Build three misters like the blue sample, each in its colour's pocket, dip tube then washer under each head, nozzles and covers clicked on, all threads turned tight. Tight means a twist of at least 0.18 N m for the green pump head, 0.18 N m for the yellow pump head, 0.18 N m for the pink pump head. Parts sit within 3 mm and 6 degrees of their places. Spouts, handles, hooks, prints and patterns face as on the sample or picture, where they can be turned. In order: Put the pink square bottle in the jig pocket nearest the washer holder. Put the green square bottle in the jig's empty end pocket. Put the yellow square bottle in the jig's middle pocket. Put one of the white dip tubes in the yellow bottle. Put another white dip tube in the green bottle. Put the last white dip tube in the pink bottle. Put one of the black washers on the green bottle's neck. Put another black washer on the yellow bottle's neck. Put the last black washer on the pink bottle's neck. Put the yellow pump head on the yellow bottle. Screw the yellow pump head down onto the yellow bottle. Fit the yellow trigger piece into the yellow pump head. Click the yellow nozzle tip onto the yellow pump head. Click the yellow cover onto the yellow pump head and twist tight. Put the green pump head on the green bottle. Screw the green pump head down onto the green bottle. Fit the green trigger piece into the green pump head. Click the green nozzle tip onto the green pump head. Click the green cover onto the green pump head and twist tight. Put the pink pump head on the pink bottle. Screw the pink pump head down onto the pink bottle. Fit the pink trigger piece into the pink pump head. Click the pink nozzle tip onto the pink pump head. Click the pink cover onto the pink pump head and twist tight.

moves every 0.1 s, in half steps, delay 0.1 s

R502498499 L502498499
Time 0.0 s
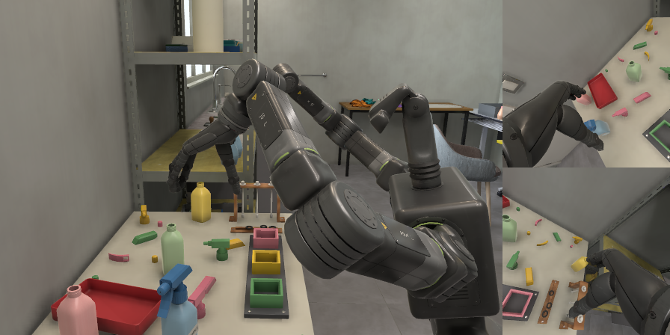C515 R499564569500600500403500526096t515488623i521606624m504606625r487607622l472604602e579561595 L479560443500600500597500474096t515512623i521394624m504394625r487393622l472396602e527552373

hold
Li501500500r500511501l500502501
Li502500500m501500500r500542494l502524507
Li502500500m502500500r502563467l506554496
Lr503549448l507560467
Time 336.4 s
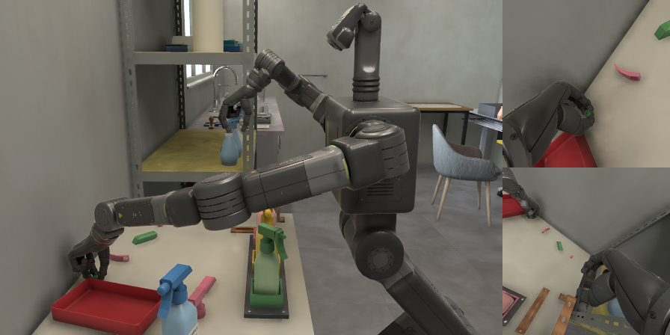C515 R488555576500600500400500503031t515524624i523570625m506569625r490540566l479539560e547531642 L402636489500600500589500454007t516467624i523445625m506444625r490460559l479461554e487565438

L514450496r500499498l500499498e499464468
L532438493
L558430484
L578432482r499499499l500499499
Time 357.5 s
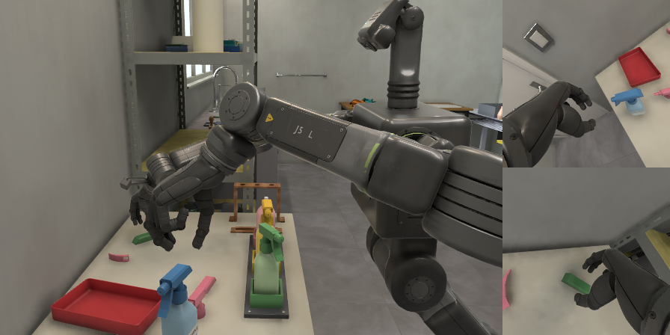C515 R418625550500600501433499575053t515513624i524581625m506581625r490540566l479539560e505558564 L475567397499600500600501497027t515474625i524432626m506432625r490459566l479461559e555532343

hold
hold
hold
hold
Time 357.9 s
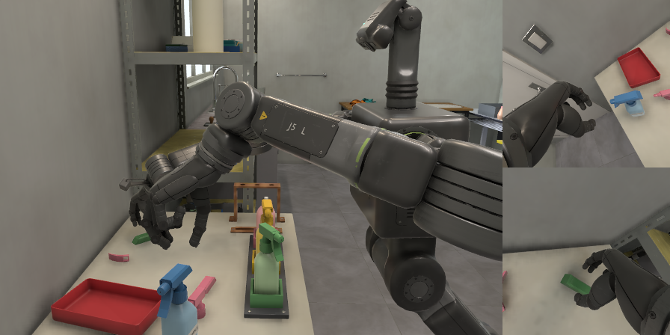C515 R416627552500600500434500575053t515513624i524581625m506581625r490540566l479539560e504559564 L473567399500600499600500497027t515474625i524432626m506432625r490459566l479461559e555532344

hold
hold
R502512502t500504500i500496500m500496500
R502526502500502500500t500510500i500490500m500491500
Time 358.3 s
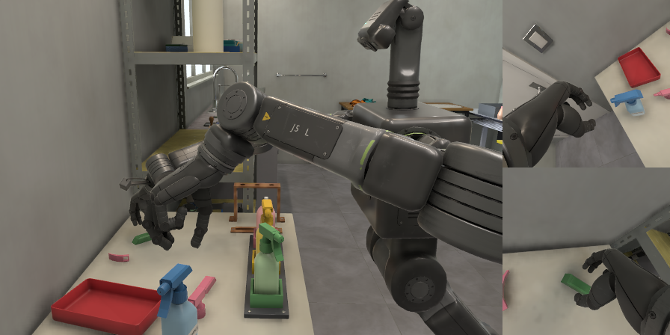C515 R417626551500600500434500575053t515513624i524581625m506581625r490540566l479539560e504558564 L474567398500600500600500497027t515474625i524432626m506432625r490459566l479461559e555532344

R504538502t500512500i500488500m500488500
R504538502t500511500i500488500m500488500
R502532502t500510500i500488500m500488500
R502524502t500510500i500495500m500495500
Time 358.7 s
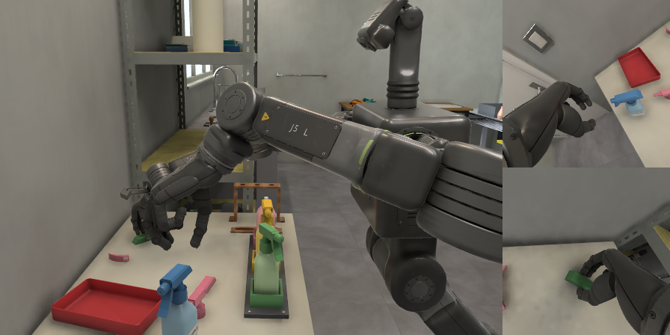C515 R417634551500600500434500575023t515527624i524564626m506565626r490540566l479539560e504563561 L473567398500600500600500497027t515474625i524432626m506432625r490459566l479461559e555532344

R502514502t500499500m500499500
Rt502510497i499495498m500496498r500500499l500500499
Rt503520493i498489496m499490495r500500497l500500497
Rt503528489i498486495m499487494
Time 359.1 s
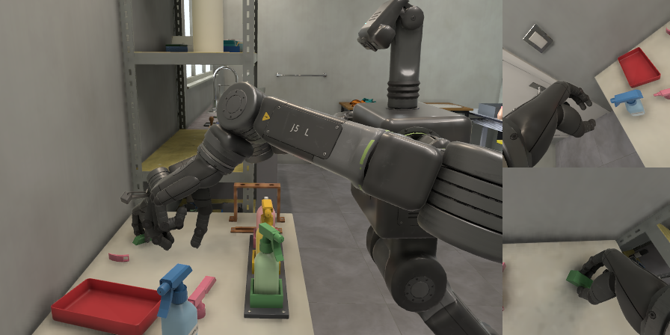C515 R417636551500600500434500575020t515528624i524563625m506563625r490540565l479539558e504564561 L473567398500600500600500497027t515474625i524432626m506432625r490459566l479461559e555532344

Rt503527490r500500497l501500497
Rt503527490i498486496m500487495r500500497
Rr500500497l501501498
R502494502r500500497l500501498
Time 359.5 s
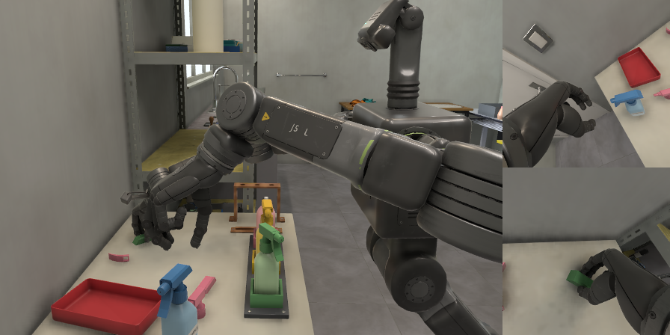C515 R417636551500600500434500575019t515529624i524563625m506563625r490540561l479539555e504564561 L474567398500600500600500497027t515474625i524432626m506432625r490459566l479461559e555532344

R502480502
R508462496498490500500r500501497l500500498
R518444487498474498500
R533440477500452498500l500501498e526456571
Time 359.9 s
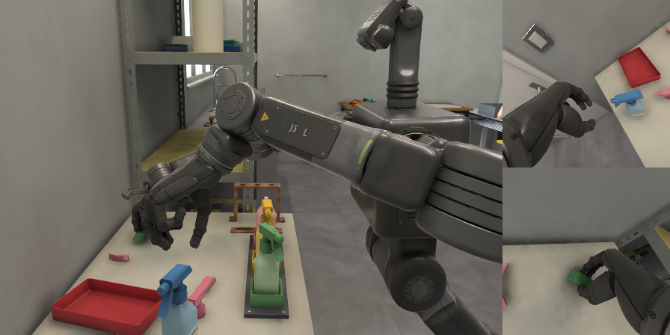C515 R418630550500600500429500570019t515529624i524563626m507563625r491541558l479540553e506561566 L473567398500600500600500497027t515474625i524432626m506432625r490459566l479461559e555532344

R551446462500428496500r499501499e537456583
R559456456500412494500e545464583
R560464452500404492500e544474571
R557468454500402492500i497486495r500501499l500501499e538480555
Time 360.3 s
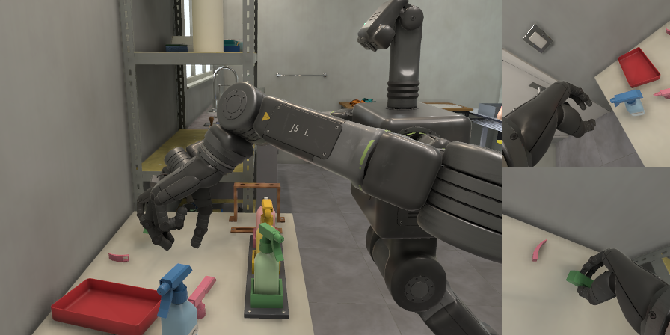C515 R429621542504600502403503522019t515529624i524563626m507563625r490541557l478541551e514553581 L474567398500600500600500497027t515474625i524432626m506432625r490459566l479461559e555532344

R555474454500402494500e535484545
R553476456502402494500e525488531
R553474456502402496500e519490521
R555474456504402496500
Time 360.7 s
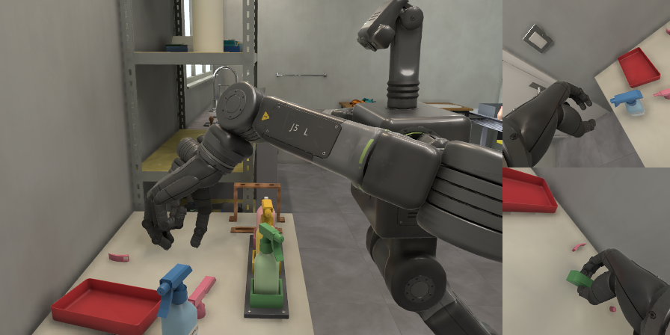C515 R439616533505600507410508457019t515529624i523563626m507563625r490542556l478542551e519551588 L473567398500600500600500497027t515474625i524432626m506432625r490459566l479461559e555532344

R557474454504404498500
R562476450504402498500
R564474448504406498500
R562472450504418498500
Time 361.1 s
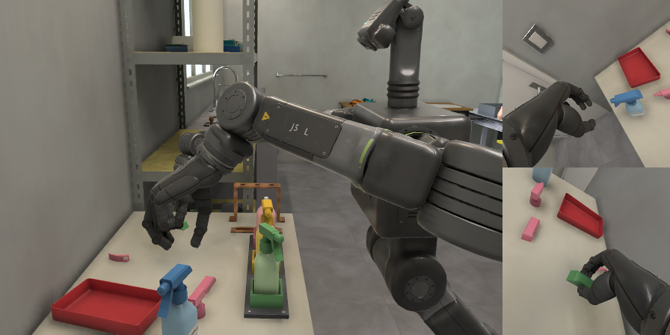C515 R451611524500599512455511411019t515529624i523563626m507563625r490542556l478542551e519551588 L474567398500600500600500497027t515474625i524432626m506432625r490459566l479461559e555531344

R555474456504438498500e488494486
R539482471502462498500e490490490
R520490485500482500500
hold
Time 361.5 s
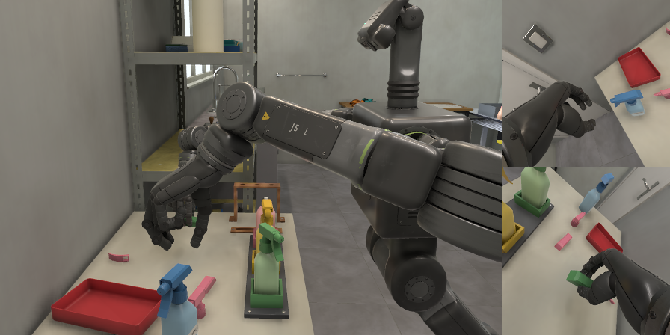C515 R459608517496599514484513402019t515529624i523563626m507563625r490542556l478542551e518550587 L474567398500600500600500497027t515474625i524432626m506432625r490459566l479461559e555532344

hold
hold
hold
hold
B497503500
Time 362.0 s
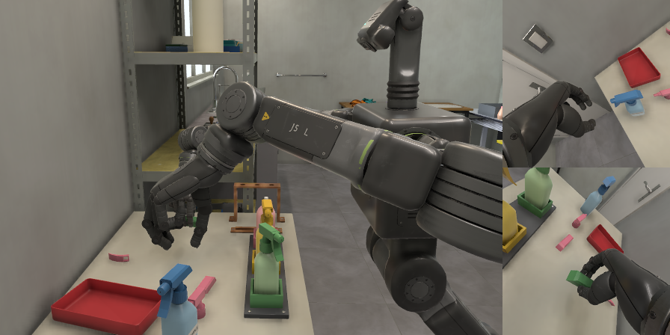C515 R458608517496599513485513402019t515529624i523563626m507563625r490542556l478542551e518550587 L473567398500600500600500497027t515474625i524432626m506432625r490459566l479461559e555532344

B490513500
B481525499
R508492494502500500500 B475532499
B476531499
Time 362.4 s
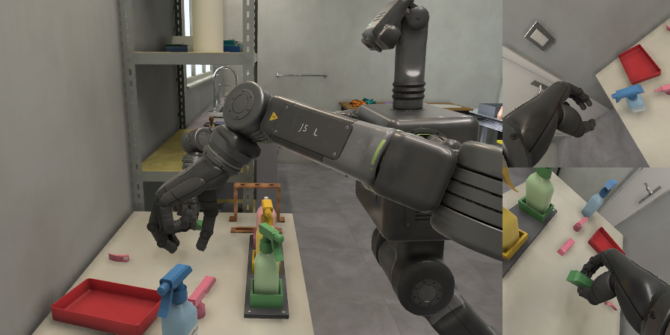C515 R465608510497599513484513402019t515529624i523563626m507563625r490542556l478542551e524550579 L479567391500600499600500497027t515474625i524432626m506432625r490459566l479461559e561532335

B483522500
hold
R488508514
R489508516
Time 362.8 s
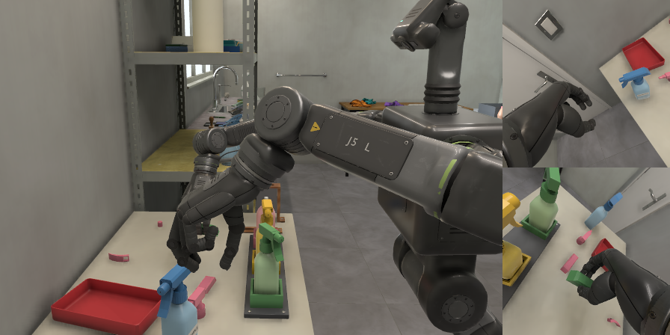C515 R470607502496599514484513402019t515529624i523563626m507563625r490542556l478542551e529550572 L485567383500600500600500497027t515474625i524432626m506432625r490459566l479461559e564531330

hold
hold
hold
hold
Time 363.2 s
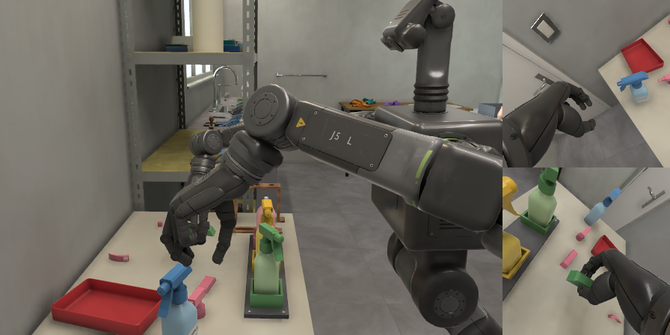C515 R469608503497599514484513402019t515529624i523563626m507563625r490542556l478542551e528550573 L484567384500600500600500497027t515474625i524432626m506432625r490459566l479461559e565532330

hold
hold
hold
hold
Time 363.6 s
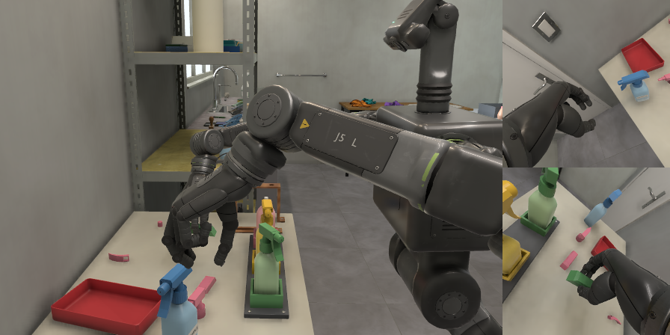C515 R469608503497599514484513402019t515529624i523563626m507563625r490542556l478542551e528550572 L484567384500600500600500497027t515474625i524432626m506432625r490459566l479461559e565532330

R518484487500486500500
R535470475502466502500
R549450462504440504500
R559440456504420504500
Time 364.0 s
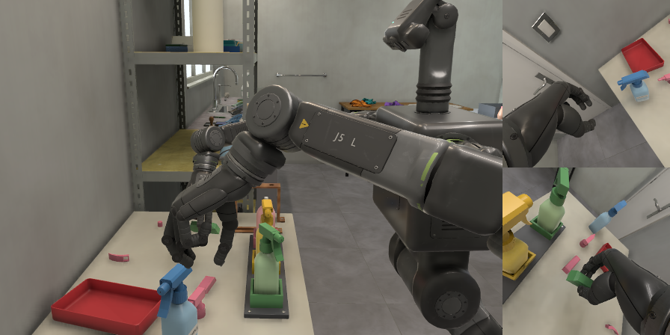C515 R474603499493599514505514401019t515529624i523563626m507563625r490542556l478542551e527549571 L484567384500600500600500497027t515474625i524432626m506432625r490459566l479461559e565532330

R561438456504406502500e469476459
R559442458504402504500e466474453
R555446460504402504500e466474449
R553450462502402506500e470478451
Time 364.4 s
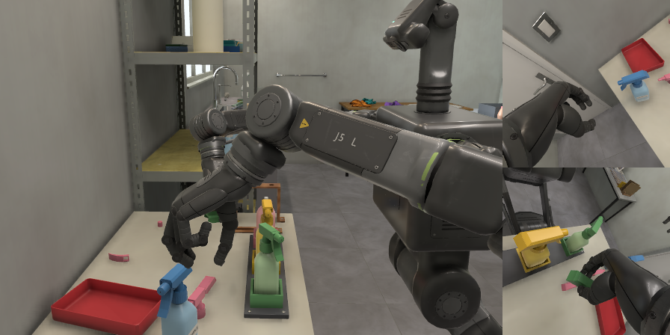C515 R485592490482598509564518425019t515529624i523563626m507563625r490542556l478542551e521544563 L484567384500600500600500497027t515474625i524432626m506432625r490459566l479461559e565532330

R553452464502400506500e472478449
R555454462500402506500e472476443
R559460460500402504500
R563466456498402504500
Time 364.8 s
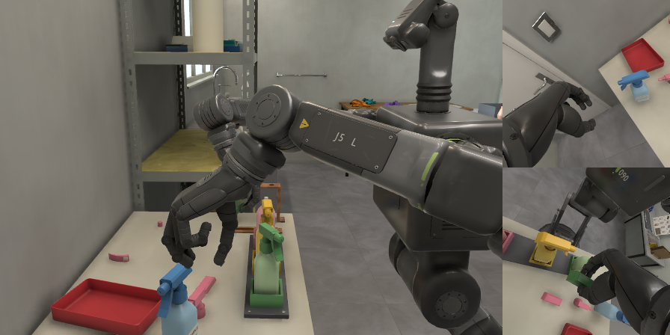C515 R495583481477597494596522483019t515529624i523563626m507563625r490542556l478542551e515540552 L484567384500600500600500497027t515474625i524432626m506432625r490459566l479461559e565531330

R566476452498404506500e478480439
R570490448498410506500e484462443
R557506458498432504500e488472452
R537518475498458500500
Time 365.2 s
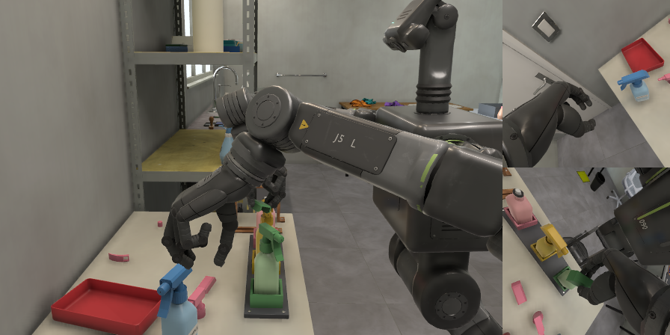C515 R508580471481596480588526539019t515529624i523563626m507563625r490542556l478542551e512535541 L484567384500600500600500497027t515474625i524432626m506432625r490459566l479461559e565532330

R520518489498478498500
R508512498498490500500
R504504500498496500500e500496498
R502502500500498500500e500490496
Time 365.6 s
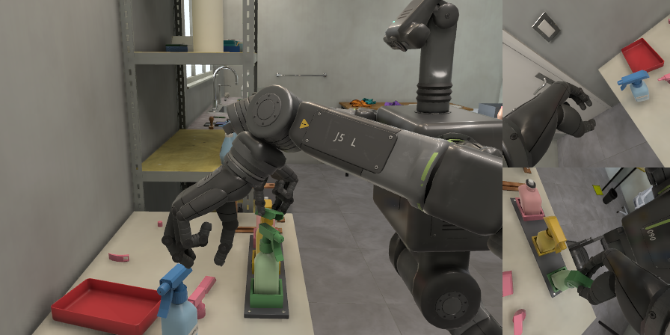C515 R510583469483596477584526548019t515529624i523563626m507563625r490542556l478542551e511536540 L484567384500600500600500497027t515474625i524432626m506432625r490459566l479461559e565531330

Re502486498
R502498502 Le502498500
hold
R502502504
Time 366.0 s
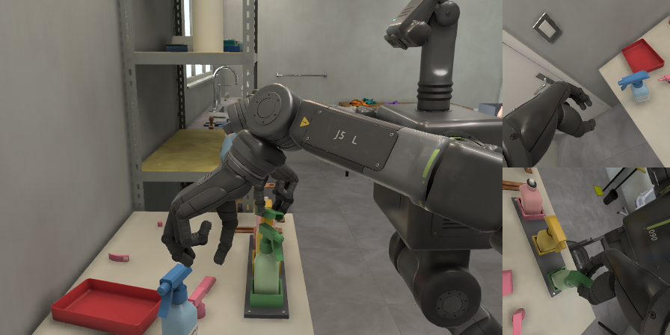C515 R511583469484596477583526549019t515529624i523563626m507563625r490542556l478542551e512534539 L484567384500600500600500497027t515474625i524432626m506432625r490459566l479461559e565531330

hold
hold
hold
R502504502500502498500
R502508502500504498500
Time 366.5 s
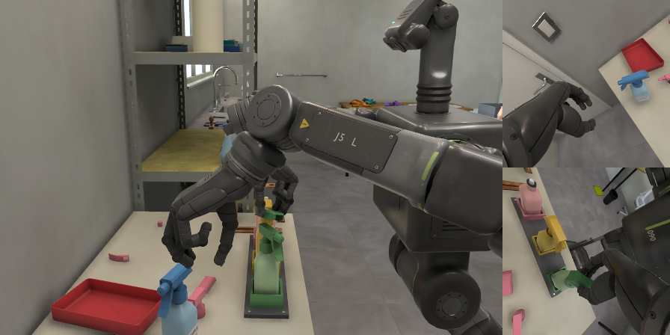C515 R510583469484596477584526549019t515529624i523563626m507563625r490542556l478542551e511535539 L484567384500600500600500497027t515474625i524432626m506432625r490459566l479461559e565531330

R500510504500506496500
R500510504
R502510504500504498500
R502510502
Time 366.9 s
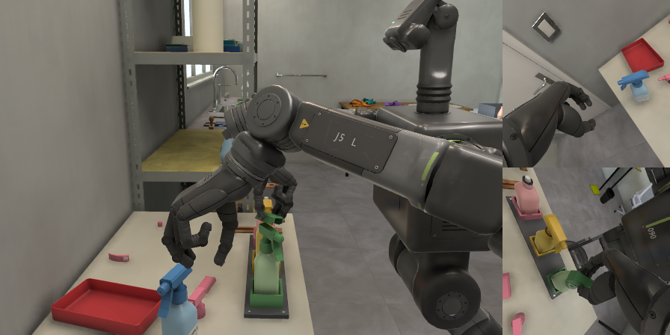C515 R510586469485596478586524546019t515529624i523563626m507563625r490542556l478542551e511537540 L484567384500600500600500497027t515474625i524432626m506432625r490459566l479461559e565531330

R502508502
R500504500
R498500498
R496498496
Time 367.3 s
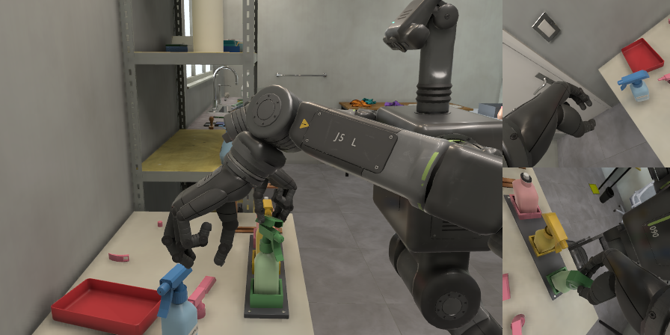C515 R510587469485596478586523545019t515529624i523563626m507563625r490542556l478542551e511538540 L484567384500600500600500497027t515474625i524432626m506432625r490459566l479461559e565531330

R496498496500500498500
R496500498504500492500
R498504498508500488500e495494476
R498506498512500486500e495484468
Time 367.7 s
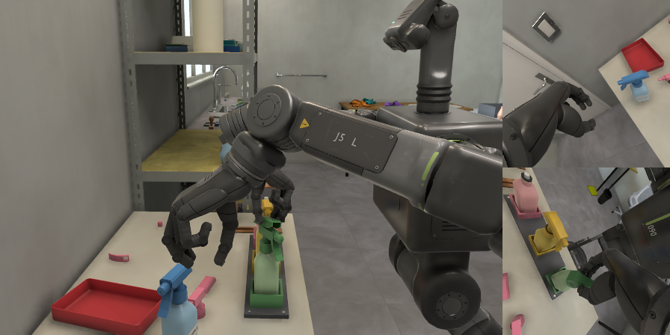C515 R509588468490598481587518546019t515529624i523563626m507563625r490542556l478542551e510538537 L484567384500600500600500497027t515474625i524432626m506432625r490459566l479461559e565531330

R498506496516502487500e497476466
R500508496518502491500
R502508496518502495500
R504508496518500491500
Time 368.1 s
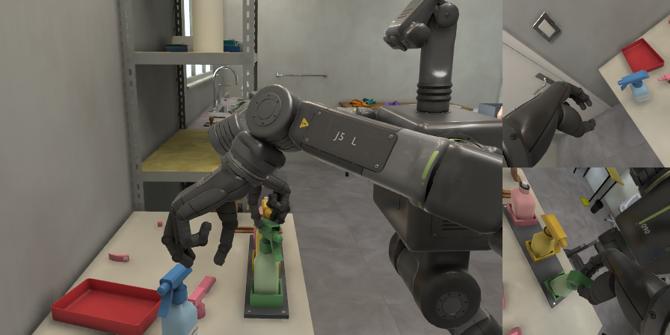C515 R509590468496600492588507546019t515529624i523563626m507563625r490542556l478542551e510535530 L484567384500600500600500497027t515474625i524432626m506432625r490459566l479461559e565531330

R504506496516500489500
R504504498510500492500
R502502502504500496500
hold
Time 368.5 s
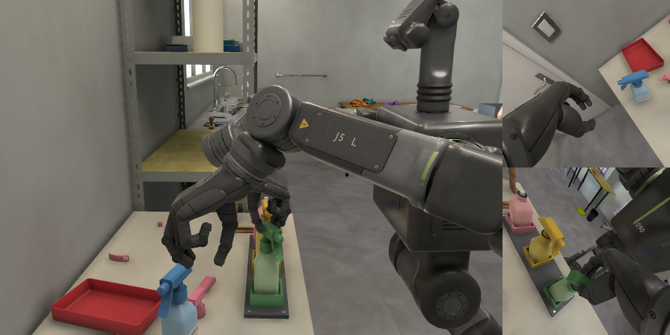C515 R509591467502600500589498546019t515529624i523563626m507563625r490542556l478542551e509537525 L484567384500600500600500497027t515474625i524432626m506432625r490459566l479461559e565531330

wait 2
R502504502
R502508502t504536484i498481492m498482492r500501500
R502512502t504538482i498480491m498481491
R502514502i498480492m499482492
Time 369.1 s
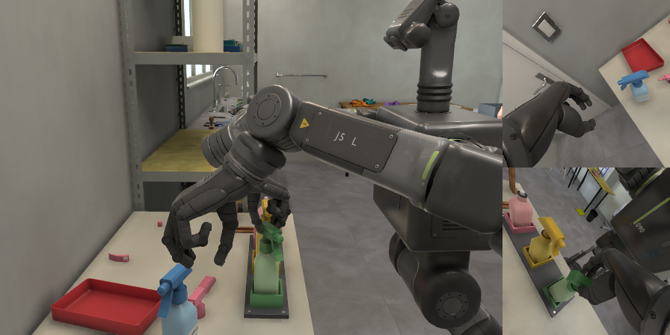C515 R510591467502600500588498547018t514529624i524562625m504562625r490543556l478542551e509537525 L484567384500600500600500497027t515474625i524432626m506432625r490459566l479461559e565531330

R502518502i497481493m501483493
R502520502
R502522502t506539482m500481491e500504498
hold
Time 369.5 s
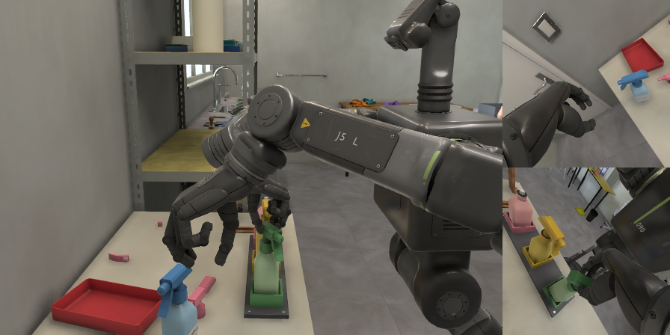C515 R510592467502600499589499546018t514529624i525561625m506562625r490543556l478542551e509537525 L484567384500600500600500497027t515474625i524432626m506432625r490459566l479461559e565531330

hold
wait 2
R502506502
R502494502500504498500
R502494502500518498500i496481492
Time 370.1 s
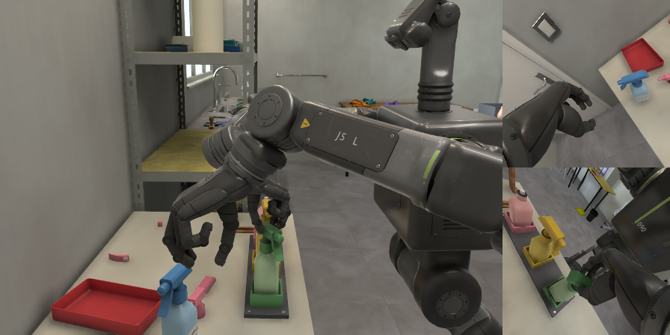C515 R510591467502600500589498546019t514528624i525562625m506562625r490543556l478542551e509537525 L484567384500600500600500497027t515474625i524432626m506432625r490459566l479461559e565531330

R502496502500536500500
R502496502500554500500e503500534
R504496502500564500500
R502496502500564500500
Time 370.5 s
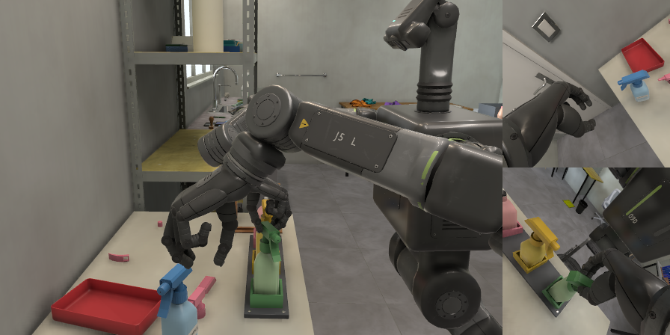C515 R510591467502600499598498521019t514528624i525561625m506563625r490543556l478542551e510537531 L484567384500600500600500497027t515474625i524432626m506432625r490459566l479461559e565531330

R502496502498556500500e510498548
R502496502498542500500
R502496502500530500500
R502496500500522500500t510539482m499479489
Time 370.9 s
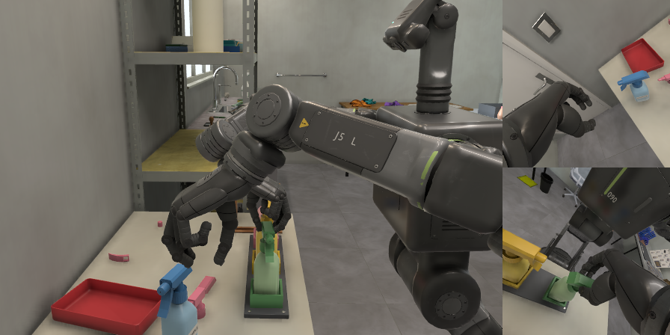C515 R510591467502600498599498486018t511529624i525560625m506564625r490543556l478542551e511537539 L484567384500600500600500497027t515474625i524432626m506432625r490459566l479461559e565531330

R502496500500520500500
R502496500498516502500
R502498502500496500500
hold
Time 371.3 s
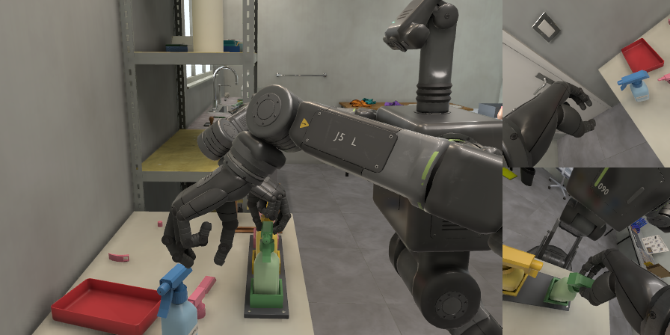C515 R510591467502600498597498475018t510528624i525560625m503563625r490543556l478542551e512537541 L484567384500600500600500497027t515474625i524432626m506432625r490459566l479461559e565531330

Rt512540481
hold
hold
R502498502500508500500
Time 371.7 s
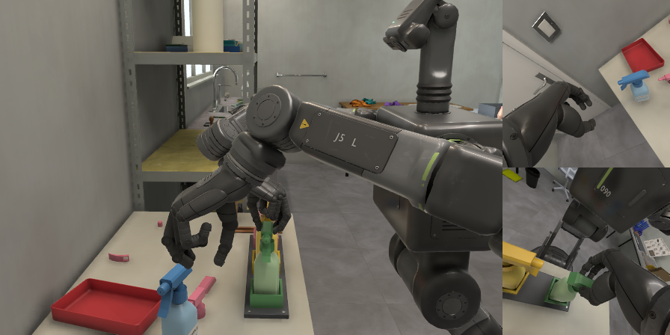C515 R510591467502600499598498480018t511528624i525560625m502563625r490543556l478542551e511538540 L484567384500600500600500497027t515474625i524432626m506432625r490459566l479461559e565531330

R502498500500518500500
R502498500498522500500
R502498500498522500500
R502498500500516500500
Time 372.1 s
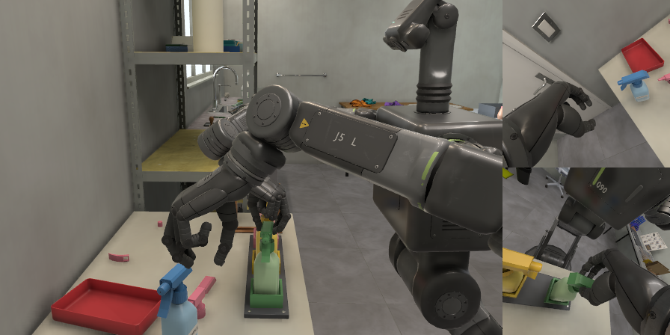C515 R510591467502600498595498470018t510528624i525560625m502563625r490543556l478542551e512538543 L484567384500600500600500497027t515474625i524432626m506432625r490459566l479461559e565531330

R500498500500508500500
Rt514540481i496483493
hold
hold
R502498502500500500500
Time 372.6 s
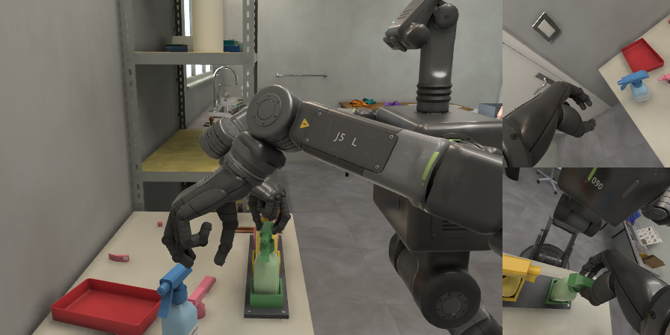C515 R510591467502600499594498467018t509528624i524559625m502563625r490543556l478542551e512538543 L484567384500600500600500497027t515474625i524432626m506432625r490459566l479461559e565531330

hold
Rt515540481m503478489
hold
R502498504500500500500
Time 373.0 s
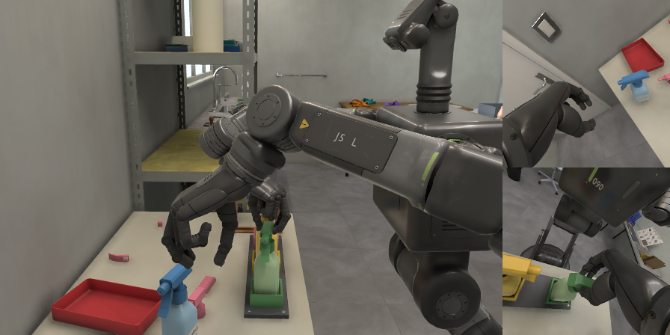C515 R510591467502600499595498467018t511528624i524560625m507563625r490543556l478542551e512538543 L484567384500600500600500497027t515474625i524432626m506432625r490459566l479461559e565531330

hold
hold
Rt514540480i496482492m498479489
R502498504500500500500t514537483i496484493m498481490
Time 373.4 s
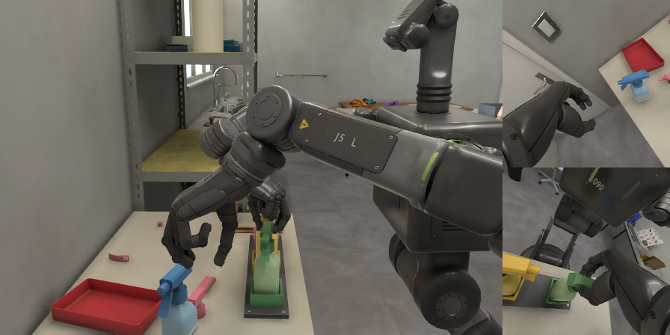C515 R510591467502600499595498468018t512528624i524560625m509563625r490543556l478542551e512538543 L484567384500600500600500497027t515474625i524432626m506432625r490459566l479461559e565531330

R502498504500492500500t513530488i497487495m496484492
R500498504500480500500t513525491i498489496m495486494
R500498502500472500500t513522493i498491497m497488495
R500498502500468500500t511519494i498492497m499489495
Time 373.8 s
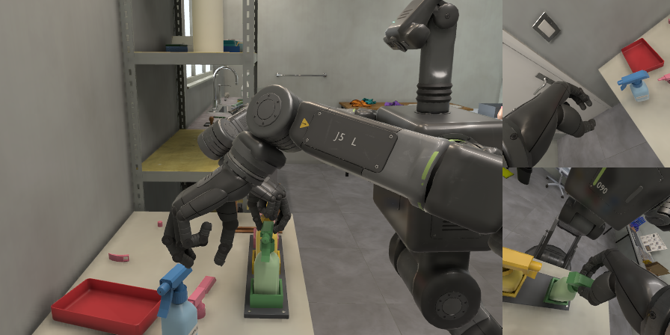C515 R510591467502600499598498479020t515528624i524562625m506563625r490543556l478542551e511539540 L484567384500600500600500497027t515474625i524432626m506432625r490459566l479461559e565531330

R500498504500468500500t509517495m499490495
R500498504500470500500t507515496i499492497m500491496e495494474
R500498504500474500500t505514497m500492497
R502498504500480502500t503513497i499492498m500494498
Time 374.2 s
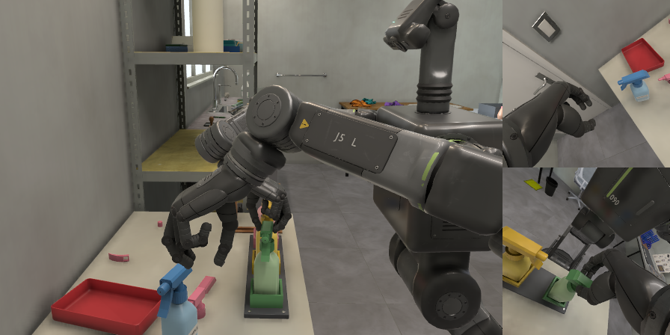C515 R510591467503600499600497498020t519527624i523563625m506562624r490543556l478542551e510539536 L484567384500600500600500497027t515474625i524432626m506432625r490459566l479461559e565531330

Rt501513497
R502498502500496500500
Rt500513497i499492498m499495498
Rt499512497i499493498
